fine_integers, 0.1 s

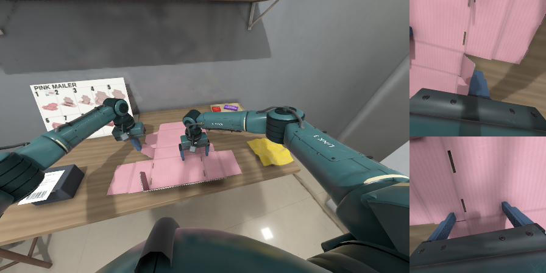R 542 -82 15, 1 0 -100, 0 100 0, 105. L 604 164 68, 0 -7 -100, 7 100 -7, 0. Base. Head -14 41. Camera 108 -20 516, 73 -19 -66, -25 -97 0
54165,-8198,1481,-35,31276,11,10522,60441,16429,6814,1109,31351,-1040,0,0,0,0,-2486,7205

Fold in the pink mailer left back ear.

53975,-8229,341,-144,31359,9,10491,60222,12490,6629,1179,31264,-3367,0,-15,-16,-3,-2472,7206
